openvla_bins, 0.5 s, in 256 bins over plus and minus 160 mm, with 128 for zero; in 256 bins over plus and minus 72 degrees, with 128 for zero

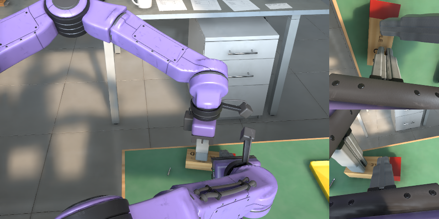R 143 113 837, -7 -16 98, 100 -5 7, 0. L 90 107 845, 0 81 59, -18 58 -80, 3. Camera 1403, 1 -81 -59

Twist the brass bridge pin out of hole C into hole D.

128 128 128 128 128 128 0 129 127 127 128 78 92 1
